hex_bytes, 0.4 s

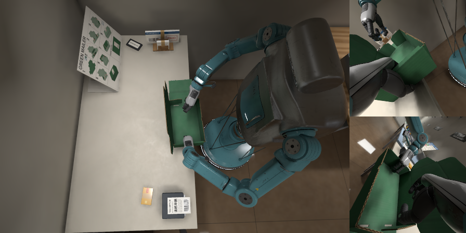R 94 1109 436, -31 95 -4, -34 -15 -93, 21, tips 17 22 106, 17 72 107, 6 44 74. L 109 1202 229, 0 100 0, 13 0 -99, 6, tips 15 -37 123, 20 -56 123, 4 -60 123. Base. Camera 1218, 3 95 32, 100 -3 0

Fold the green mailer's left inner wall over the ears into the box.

5976699E891770060BC7B800800800800800800800800800800800800800800800FFF800800800800800800800800800800800800
